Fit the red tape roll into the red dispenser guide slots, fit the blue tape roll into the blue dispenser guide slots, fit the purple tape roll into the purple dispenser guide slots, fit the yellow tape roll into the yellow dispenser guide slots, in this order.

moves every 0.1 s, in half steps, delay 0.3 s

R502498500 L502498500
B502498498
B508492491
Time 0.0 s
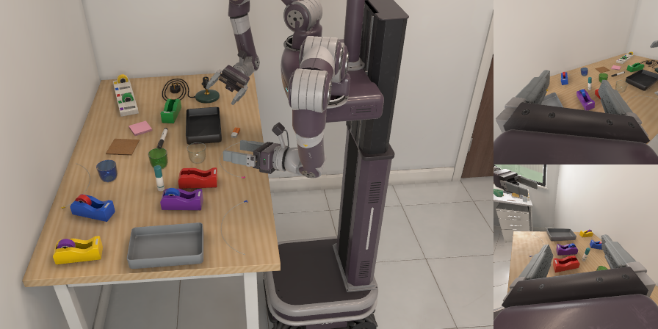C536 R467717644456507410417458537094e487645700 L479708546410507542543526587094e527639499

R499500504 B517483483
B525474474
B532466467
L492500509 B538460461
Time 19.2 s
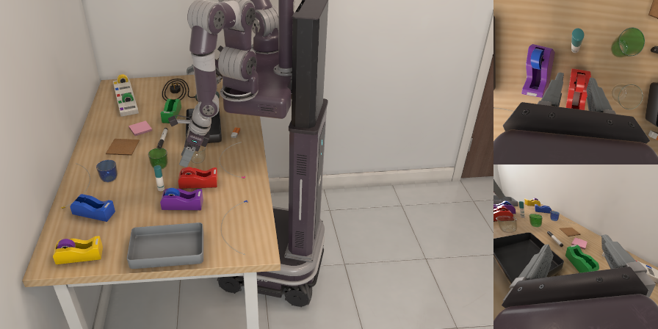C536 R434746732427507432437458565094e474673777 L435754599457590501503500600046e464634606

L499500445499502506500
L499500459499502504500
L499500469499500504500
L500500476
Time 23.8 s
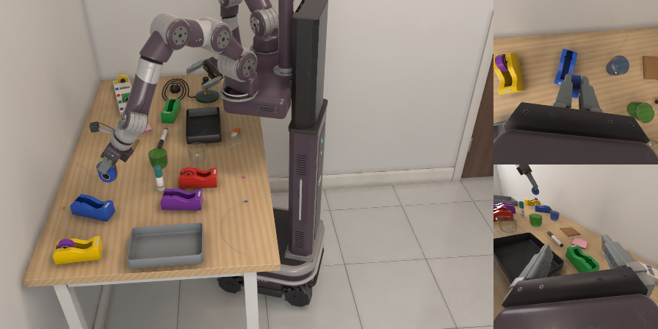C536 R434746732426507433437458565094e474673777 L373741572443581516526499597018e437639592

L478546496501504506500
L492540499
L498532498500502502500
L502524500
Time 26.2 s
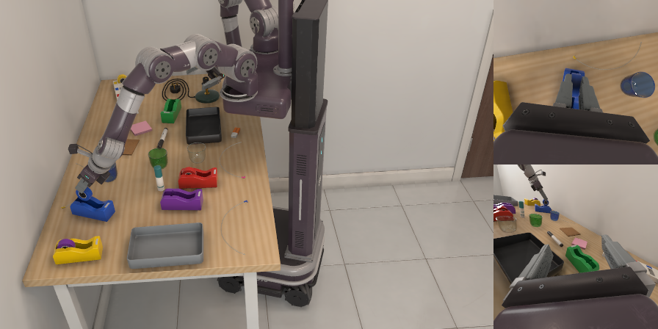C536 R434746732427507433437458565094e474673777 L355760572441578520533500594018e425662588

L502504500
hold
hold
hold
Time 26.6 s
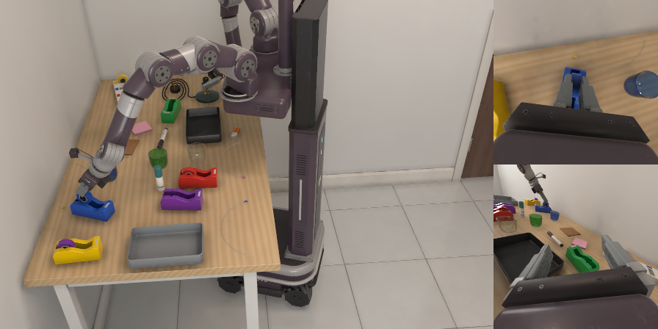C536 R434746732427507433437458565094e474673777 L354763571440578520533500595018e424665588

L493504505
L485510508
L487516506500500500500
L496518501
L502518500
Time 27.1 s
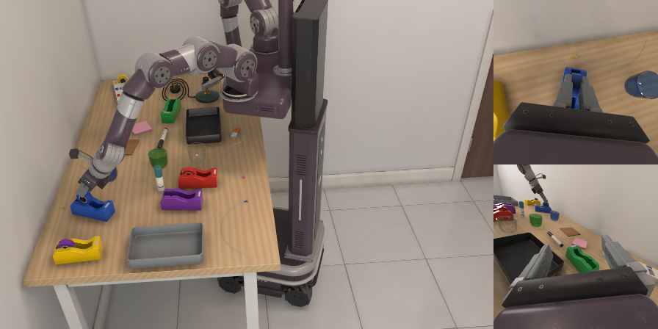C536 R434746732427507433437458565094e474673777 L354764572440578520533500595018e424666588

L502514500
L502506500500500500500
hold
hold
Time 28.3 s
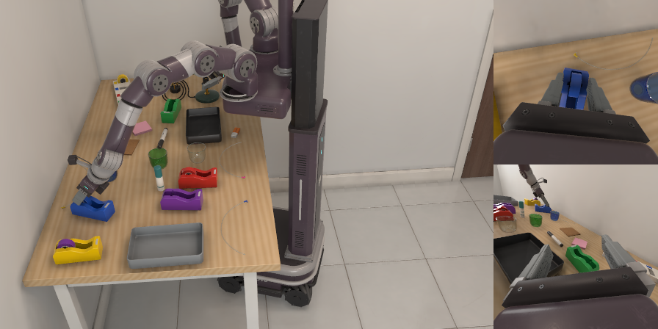C536 R434746732427507433437458565094e474673777 L352769572441578521533500594046e422671588

L503432496500498500500
L508424475502490502500
L515426446501480504500
L524452417501476506500
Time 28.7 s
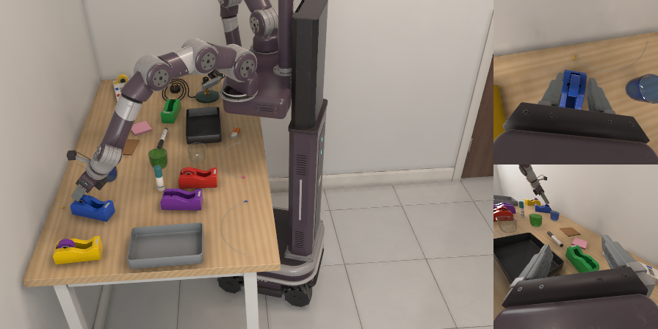C536 R434746732427507433437458565094e474673777 L352765572441578521533500594046e423666589

L529480397501474508500
L531496387501474508500
L531496387501474508500
L532496394501474506500
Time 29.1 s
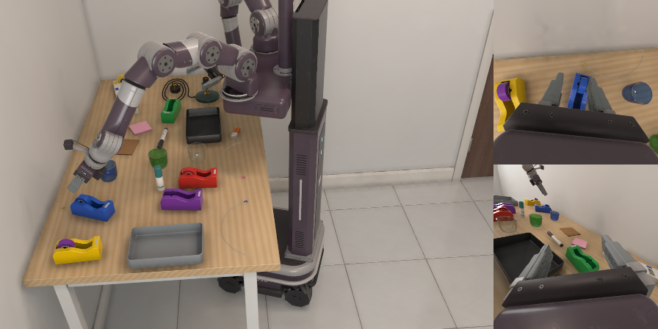C536 R434746732427507433437458565094e474673777 L354750562436576513521500598046e428657587

L530496402499476506500
L526498417499480506500
L519502432499484506500
L514512452499488504500
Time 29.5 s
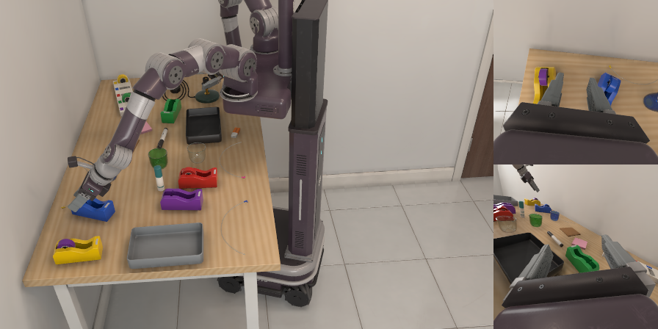C536 R434746732427507433437458565094e474673777 L360750541431573503505500600046e435662578

L509520469498490502500
L507520485498494502500
L505518495
L502512498
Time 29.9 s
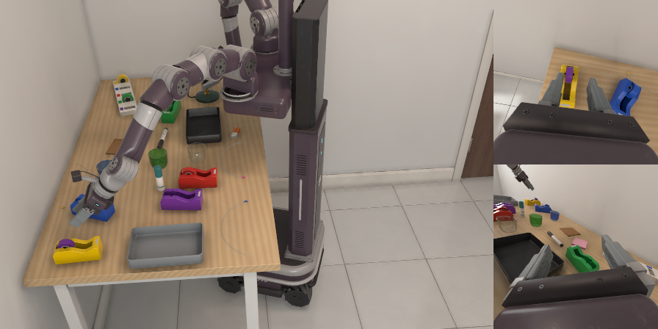C536 R434746732427507433437458565094e474673777 L364751524429570494491499600046e438669572

L502506500
L502500502
L502498502
hold
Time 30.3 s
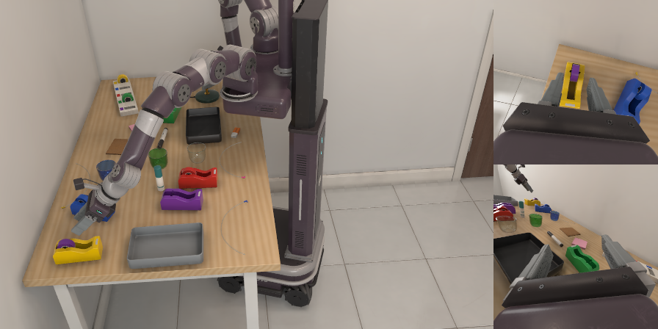C536 R434746732427507433437458565094e474673777 L365755521429570492488500599046e438673571

hold
hold
hold
hold
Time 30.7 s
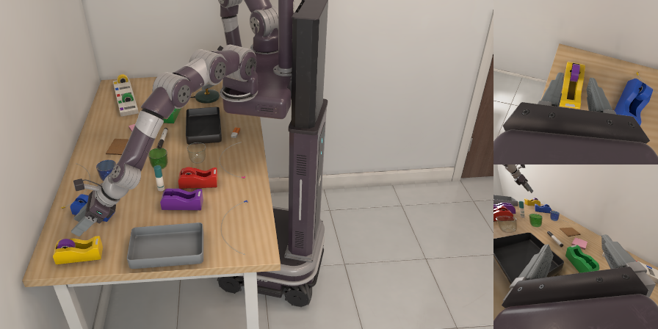C536 R434746732427507433437458565094e474673777 L365756521429570491488500599046e438673571

hold
L494506501
L484518501
L472532499
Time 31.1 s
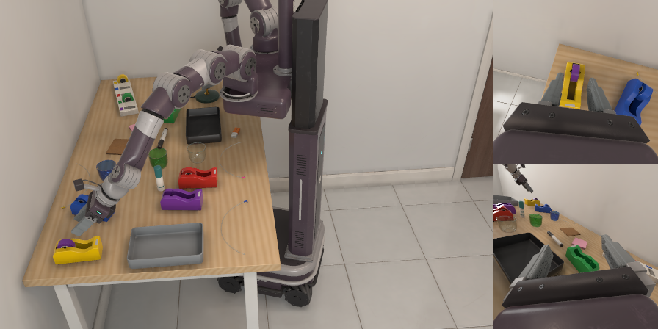C536 R434746732427507433437458565094e474673777 L365756521429570491488500599046e438673571

L462538498
L460540497500502502500
L464536496
L472526497
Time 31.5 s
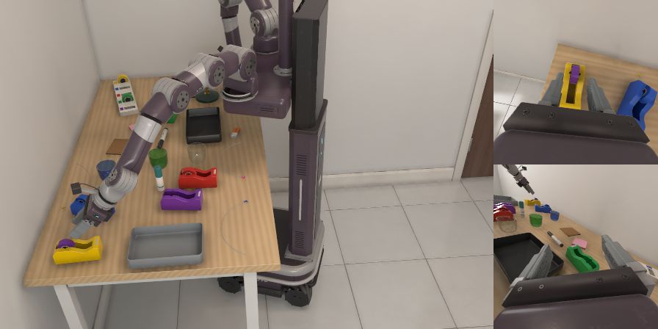C536 R434746732427507433437458565094e474673777 L361760521429570492488500599046e436679572

L482516501
L492506501
hold
hold
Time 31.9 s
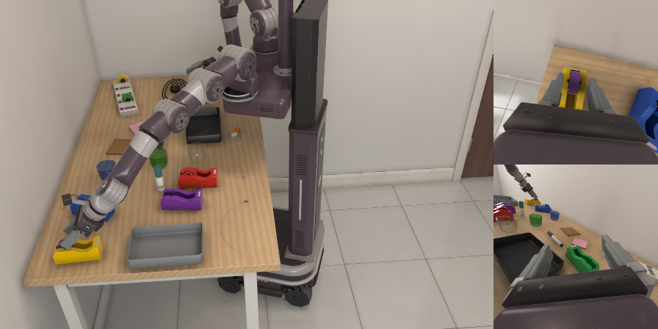C536 R434746731427507433437458565094e474673777 L354768520429570493489500599046e434698574

hold
L502498500500500500460
L502496500500500500460
L502496502500500500460
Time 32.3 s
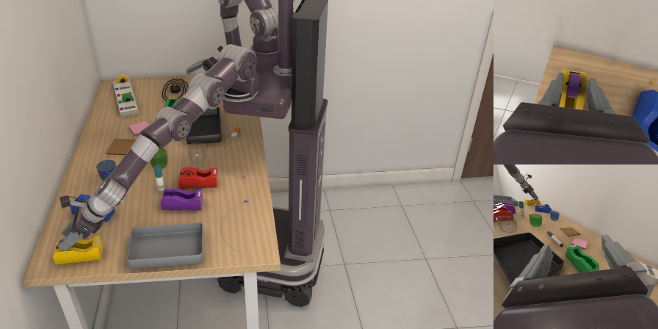C536 R434746732427507433437458565094e474673777 L352769520429570492489500599046e434704575

L502496502500500500482
L502494500
L502484500
L502470500
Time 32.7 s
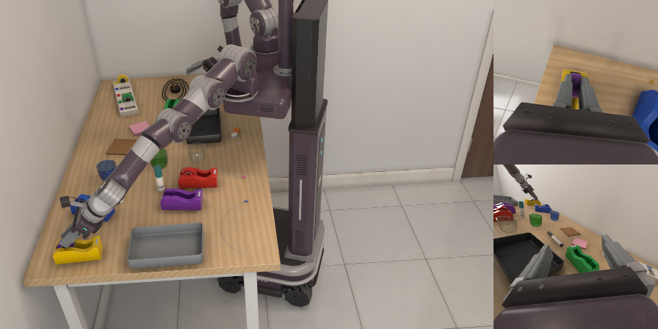C536 R434746732427507433437458565094e474673777 L352769520429570492489500599018e435705575

L502448502
L503430505
L509410508501502496500
L518402513501504494500
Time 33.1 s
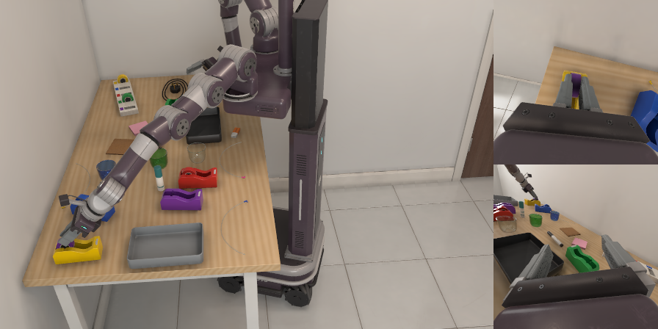C536 R434746732427507433437458565094e474673777 L352767520429570492489500599018e434700574

L542412529499506492500
L565436547499506492500
L583466560502506490500
L592490568504506490500
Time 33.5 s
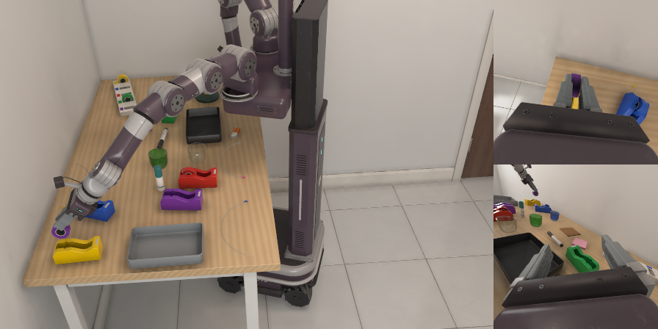C536 R434746732427507433437458565094e474673777 L353750521430571493490500599018e433678573

L594500568502506490500
L594502568502508490500
L594502568502508490500
L596504568504506490500
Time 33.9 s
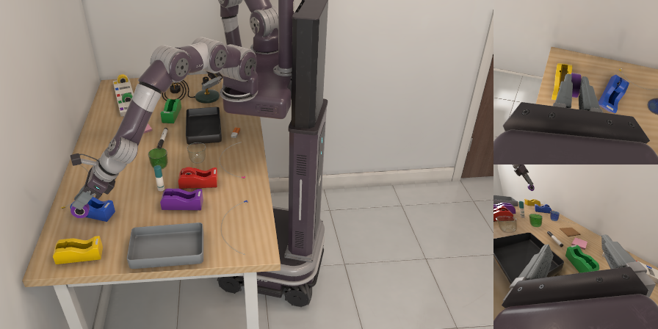C536 R434746732427507433437458565094e474673777 L369742532433574494493501600018e440653577

L596504570502506490500
L594502568501506492500
L594502568501506492500
L594504568502508490500
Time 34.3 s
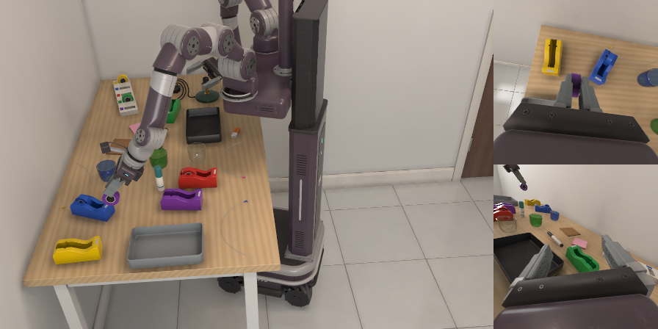C536 R434746732427507433437458565094e474673776 L386742544437577497497502600018e448641582

L594504568502508490500
L592504568503506492500
L587510563503504492500
L578520555501506492500
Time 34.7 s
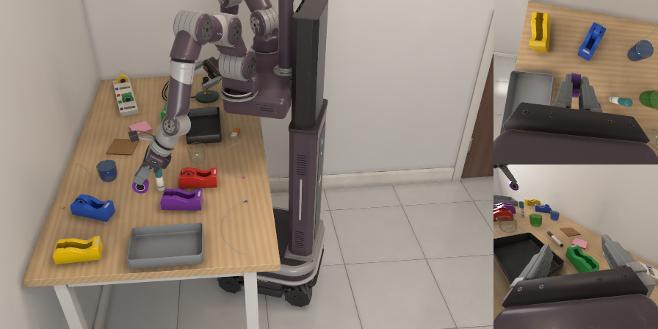C536 R434746732427507433437458565094e474673776 L408742560441581499501502600018e457633587

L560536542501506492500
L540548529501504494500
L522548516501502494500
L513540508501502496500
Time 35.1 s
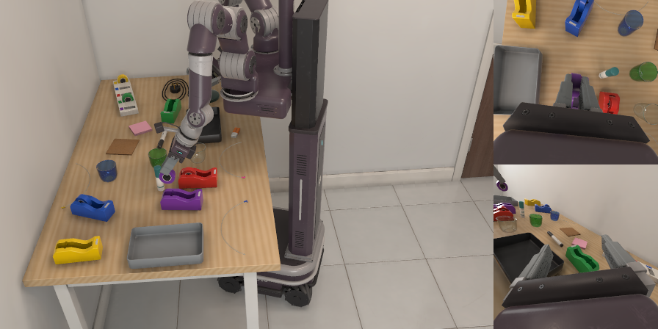C536 R434746732427507433437458565094e474673776 L425744572445584502505501600018e466630591

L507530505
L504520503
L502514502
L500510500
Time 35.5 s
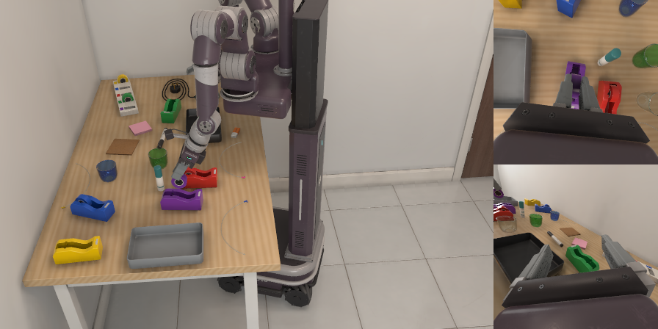C536 R434746732427507433437458565094e474673777 L431754577448586504507500600018e466636588

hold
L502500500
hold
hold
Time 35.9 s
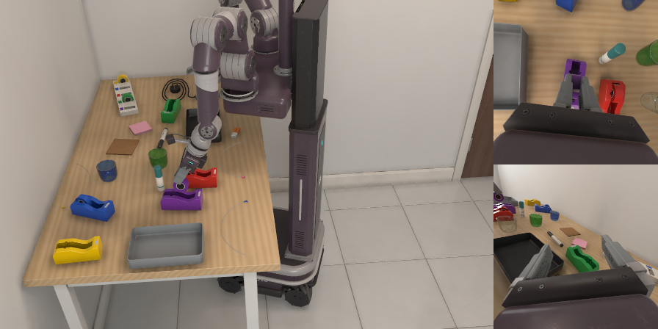C536 R434746732427507433437458565094e474673777 L431757577448586504507500600018e466640586

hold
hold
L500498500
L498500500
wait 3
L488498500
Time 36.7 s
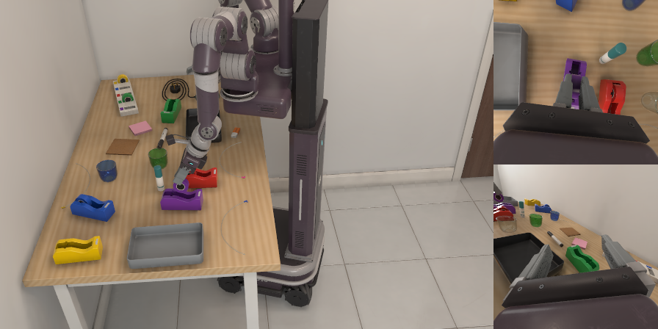C536 R434746732427507433437458565094e474673777 L431758577448586504507500600018e466640586

L475500502
L471506503
L475512504
L486518502
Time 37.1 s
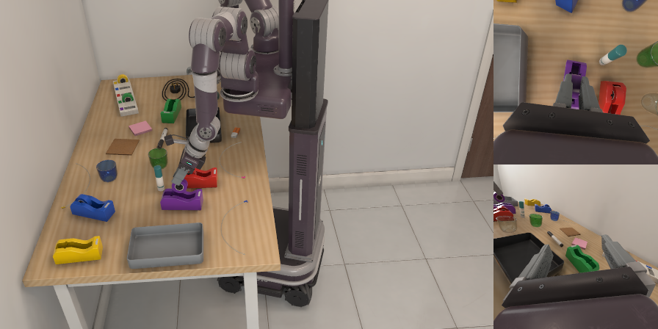C536 R434746732427507433437458565094e474673777 L429758577449586504507500600018e465640587

L496518501
L502514500
L502510500
L502506500
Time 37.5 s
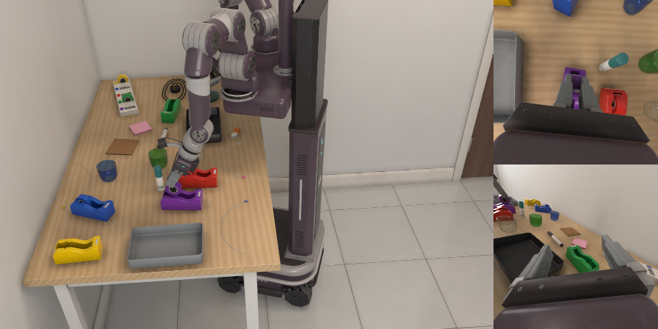C536 R434746732427507433437458565094e474673777 L425761577449586504507500600018e461643587

L500504500
hold
hold
hold
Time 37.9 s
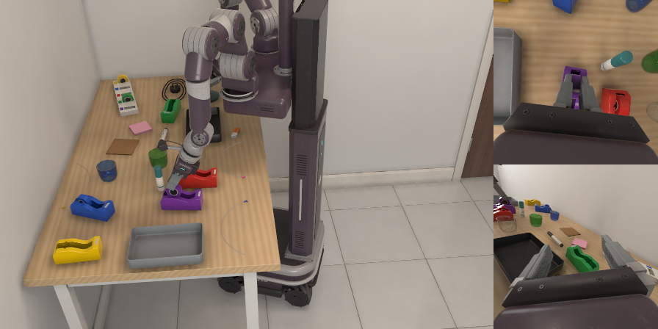C536 R434746732427507433437458565094e474673777 L425763577449586504507500600018e460645586

L494504501
L486510502500500498500
L488516502
L496518499
L502518500
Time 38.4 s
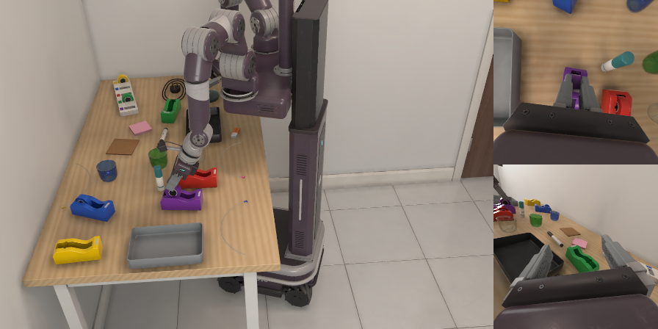C536 R434746732427507433437458565094e474673777 L424764577449586504507500600018e460646586

L502514500
L502508500
hold
hold
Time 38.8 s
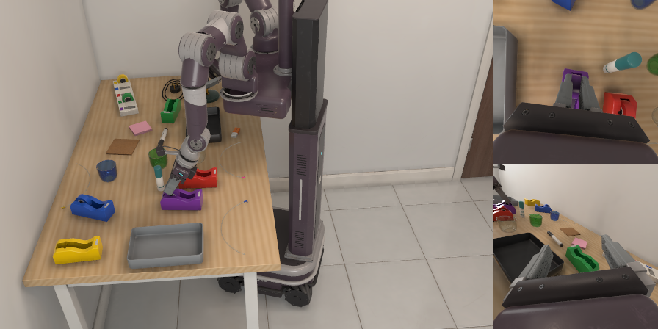C536 R434746732427507433437458565094e474673777 L423768577449586504507500600018e458649585

hold
R492494501504500499460 L502502500500500500528
R483488503511502496460 L502500500
R472484512519506493473 L504488501
R464484520524510492500 L509472497
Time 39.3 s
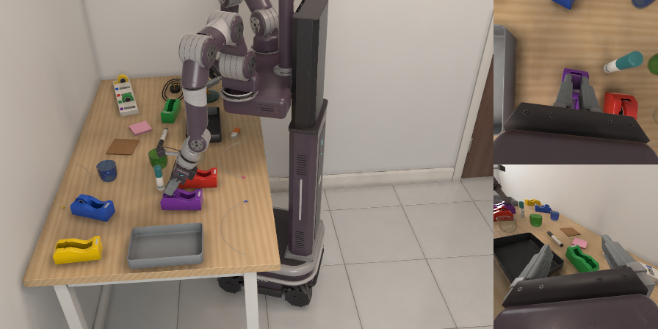C536 R434746732427507433437458565094e474673777 L423769577449586504507500600018e457650584

R458486534528514490500 L516452499
R456492545531518487500 L522436500
R456496556531520487500 L526426500
R460498560529522486500 L528426501500500500500
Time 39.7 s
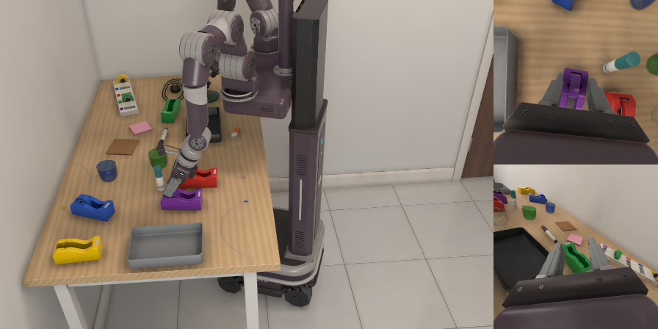C536 R429744734425518437437453562046e472664773 L423766577449586504507500600046e459648585

R463498565526524488500 L522440502
R466498569527526486500 L514460500
R470498574525528486500 L506480499
R474498575523528485500
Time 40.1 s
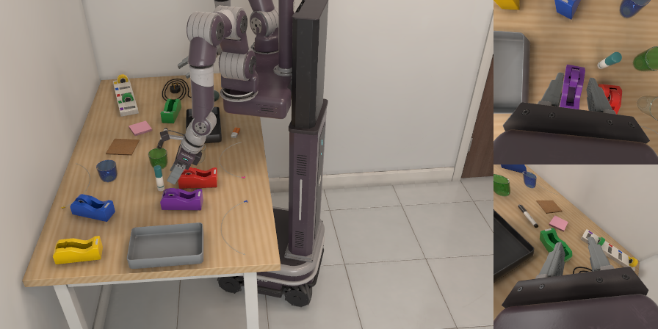C536 R420743743420536451440446559046e471652767 L428754577449586503507500600046e465635590

R479500576521530485500
R483498578521532485500
R489496577519532485500
R496496576515534484500
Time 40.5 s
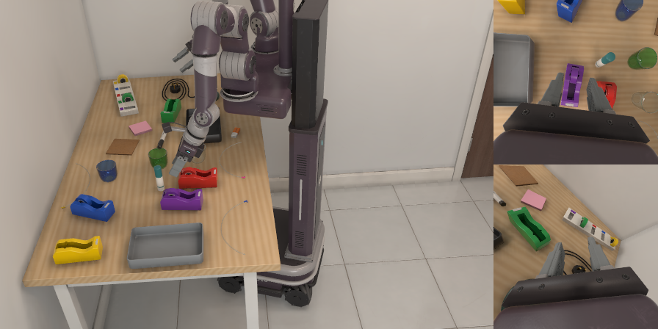C536 R413743760418552477446441560046e472645763 L430747577449586503507500600046e467630592

R500496575510536486500e505488483
R504496572509536485500e507490481 Le502500500
R509494566507536485500
R514494561504536487500
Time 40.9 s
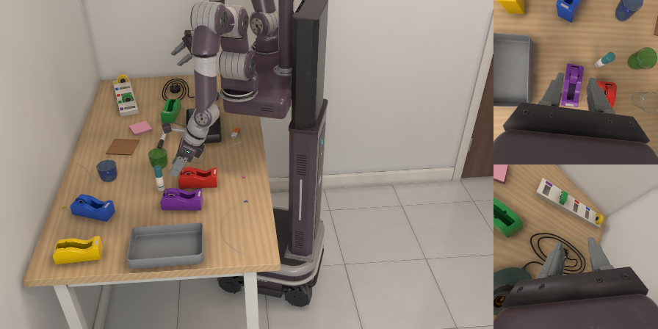C536 R410743776422562502453439564046e472641760 L430747577449586504507500600046e467630592

R518496554500538488500
R519496548496538487500
R520496538492536489500
R521498530489536490500
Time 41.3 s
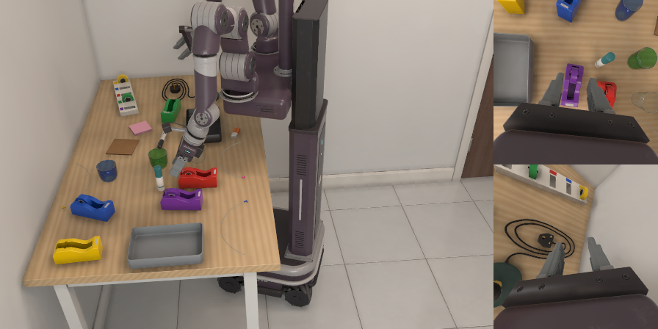C536 R411742790432569523464440572046e474639757 L430747577449586504507500600046e467630592

R523500520485536491500
R520500511483534493500
R516498503480532497500
R513498494476530498500
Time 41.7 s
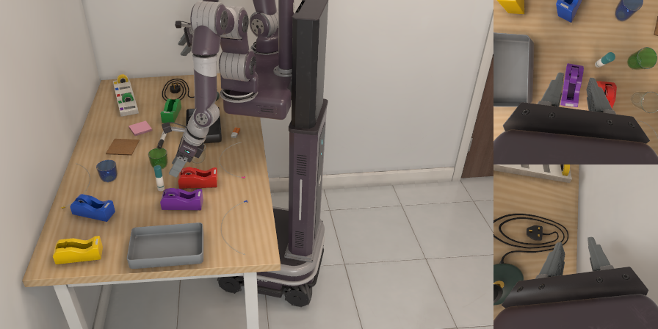C536 R415742798446576535480447582046e474637755 L430747577449586504507500600046e467630592

R508498487476526500500
R503496484475524502500
R500496478475522504500
R495492471473518506500
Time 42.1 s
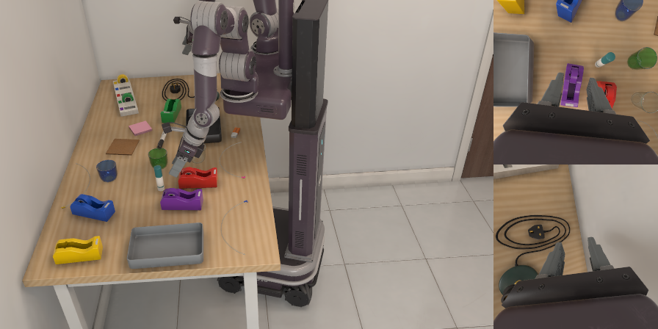C536 R419741798457583535499461592046e474635754 L430747577449586504507500600046e467630592

R491490468472514508500
R487486469476512510500
R488488476480510509500
R489490480483506507500
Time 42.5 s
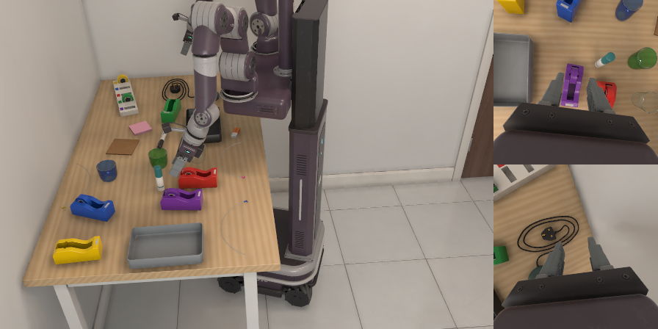C536 R418741793461588527515478596046e478637750 L430747577449586504507500600046e467630592

R492494485487504504500
R493494491491502503500
R495496491493502503500
R497494493495502503500
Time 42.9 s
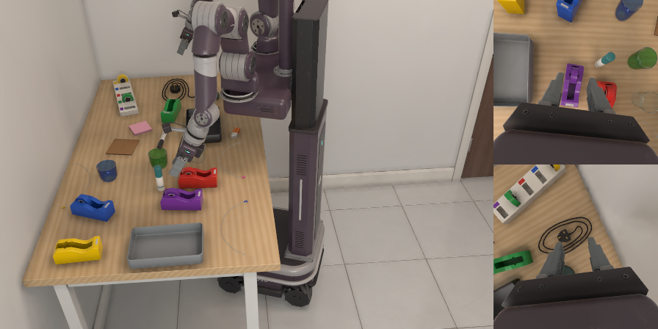C536 R416739788457589517523492597046e481639748 L430747577449586504507500600046e467630592

R499496496
R500498500498500502500
R500498500
hold
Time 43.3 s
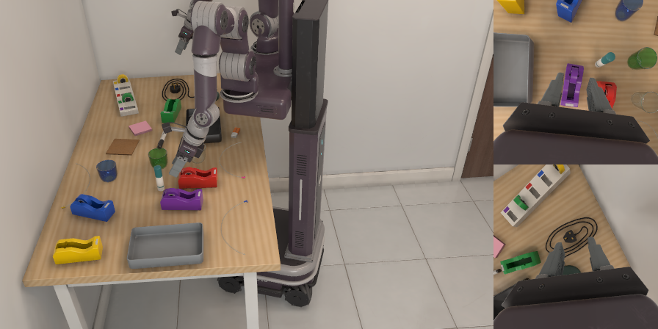C536 R414737785455588513526499597046e481639748 L430747577449586504507500600046e467630592

hold
hold
hold
R502498502
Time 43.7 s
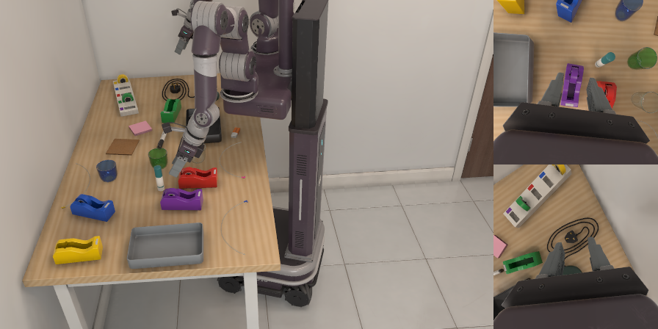C536 R414737785454588512526500597046e481639748 L430747577449586504507500600046e467630592

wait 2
R502500500
B500498505
B501492515
B503484529
B505477543
B506471556
B507466565
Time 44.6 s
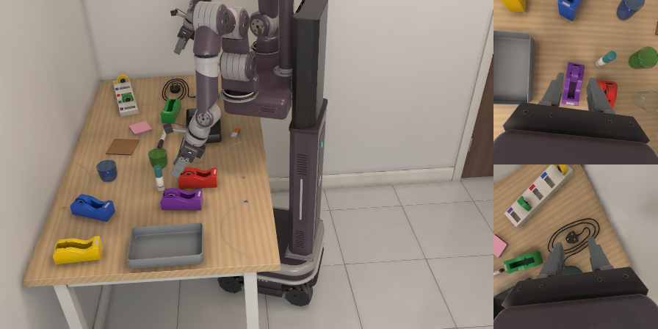C536 R412737784454588511524500597046e480639748 L432747576449586503505500600046e469630593

B507463572
B508461575
B508460576
B508462574
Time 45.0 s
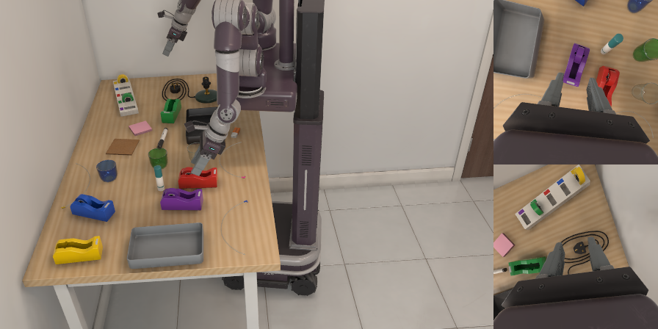C536 R398737780453588504509500600046e471639755 L449747578449586495490500599046e483630599

B508465569
L500500500 B507468561
B505474550
B503481537
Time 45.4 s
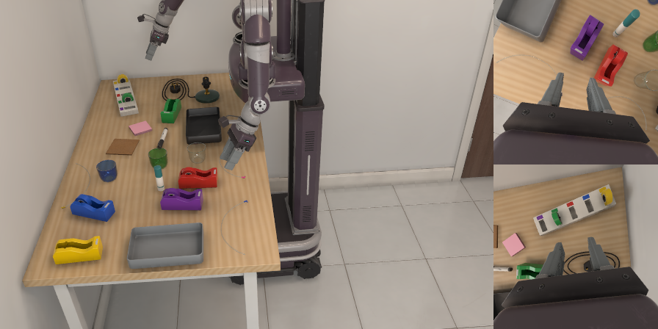C536 R379737770453588494487500599046e455639761 L473747583451586484468500595046e501630611

B502488523
B501495510
hold
hold
